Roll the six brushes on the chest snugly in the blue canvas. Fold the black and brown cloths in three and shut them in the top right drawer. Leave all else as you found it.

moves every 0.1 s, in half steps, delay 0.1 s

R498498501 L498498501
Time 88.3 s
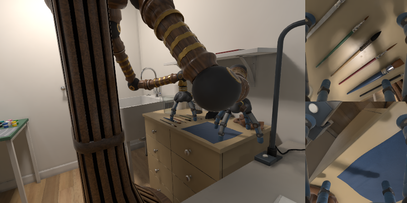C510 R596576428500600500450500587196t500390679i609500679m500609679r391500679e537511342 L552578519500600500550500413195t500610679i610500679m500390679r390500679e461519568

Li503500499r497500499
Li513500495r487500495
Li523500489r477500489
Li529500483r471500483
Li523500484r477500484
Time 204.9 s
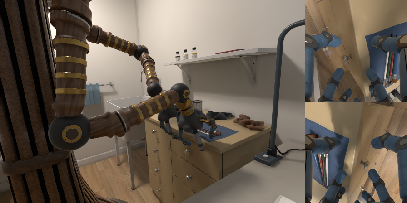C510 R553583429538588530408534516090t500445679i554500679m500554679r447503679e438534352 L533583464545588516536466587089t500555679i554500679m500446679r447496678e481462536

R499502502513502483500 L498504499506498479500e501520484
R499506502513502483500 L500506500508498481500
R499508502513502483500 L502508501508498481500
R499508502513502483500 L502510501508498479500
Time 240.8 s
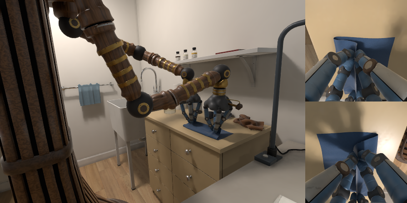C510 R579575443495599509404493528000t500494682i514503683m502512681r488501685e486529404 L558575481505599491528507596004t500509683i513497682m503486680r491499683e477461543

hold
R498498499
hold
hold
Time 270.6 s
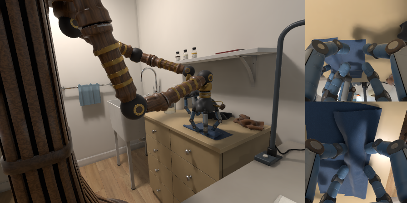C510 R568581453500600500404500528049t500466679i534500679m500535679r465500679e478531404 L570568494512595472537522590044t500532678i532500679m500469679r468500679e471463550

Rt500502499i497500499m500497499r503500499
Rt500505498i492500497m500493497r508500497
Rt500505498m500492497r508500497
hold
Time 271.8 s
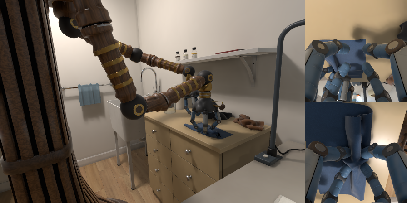C510 R568580453500600500404500528034t500473677i526500676m500526676r474500676e478531403 L570568494512595472537522590044t500532678i532500679m500469679r468500679e471463550

R493500496501502498500t500499501i501500501m500501501r499500501
R491500495i502500501m500502501r498500501
R491498495500502500500t500498501i503500502m500502502r497500501
R491498495m500503502
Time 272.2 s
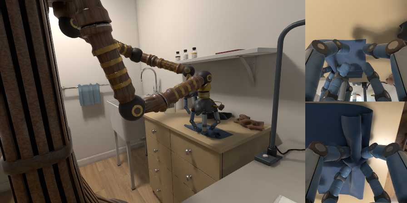C510 R566580452500600500404500529036t500472677i527500677m500527677r473500677e477532402 L570568494512595472537522590044t500532678i532500679m500469679r468500679e471463550

R491498495i502500501r498500501
R491498495500502500500t500499501i502500501 L498498499
R491500495
R491500495m500501500
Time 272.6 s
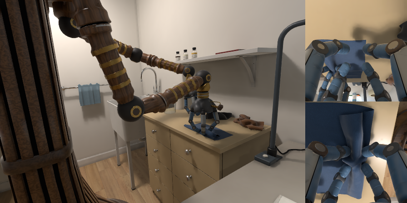C510 R565580451500600500405500530039t500470678i529500678m500529678r471500678e475533401 L570568494512595472537522590044t500532678i532500679m500469679r468500679e471463550

R491498495500502500500
R491498495
R491498495500502500500
R491498495
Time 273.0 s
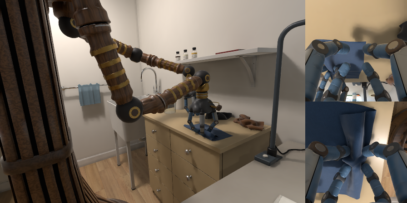C510 R563580450500600500405500532040t500470679i530500678m500530678r471500678e474533400 L570568494512595472537522590044t500532678i532500679m500469679r468500679e471463550

R491498495
R491500495500502500500
R491500495
R491498495
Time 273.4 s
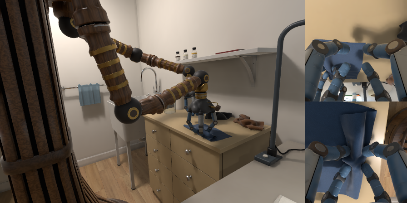C510 R561580449500600500405500533040t500470679i530500678m500530678r471500678e473534398 L570568494512595472537522590044t500532678i532500679m500469679r468500679e471463550

R493498496500502500500
R495498496
R495498496
hold
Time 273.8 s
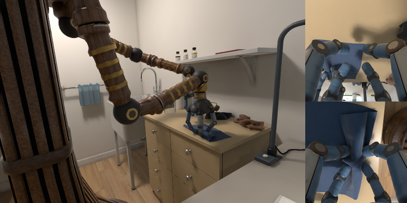C510 R561580448500600500406500533040t500470679i530500678m500530678r471500678e472534397 L570568494512595472537522590044t500532678i532500679m500469679r468500679e471463550

hold
hold
hold
hold
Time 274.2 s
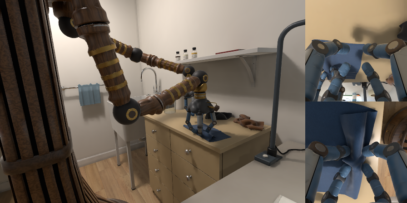C510 R561580448500600500406500533040t500470679i530500678m500530678r471500678e472534397 L570568494512595472537522590044t500532678i532500679m500469679r468500679e471463550

hold
hold
Rt500498500i502500500m500502500r498500500
Rt500494501i506500501m500506501r493500501
Rt500490501i510500501m500510501r490500501
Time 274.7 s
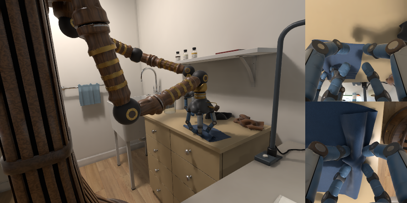C510 R561580448500600500406500533042t500469679i530500678m500531678r470500678e472534397 L570568494512595472537522590044t500532678i532500679m500469679r468500679e471463550

Rt500491500i509500500m500509500r491500500
Rm500506500r494500500
hold
hold
